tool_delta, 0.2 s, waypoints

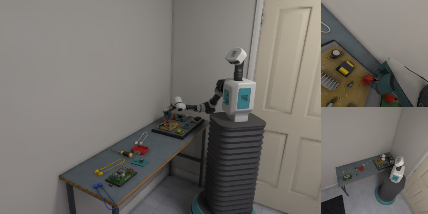R 77 801 2102, 7 98 16, -86 -2 51, 0, tips 14 37 124, 16 58 125, 7 45 62, -10 43 56, -22 41 51. Base. Camera 888, 0 31 95, 100 -1 0

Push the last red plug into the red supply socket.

R501500501500500500500t505518493i503482493m500500500r500500500l500500500 B500500500
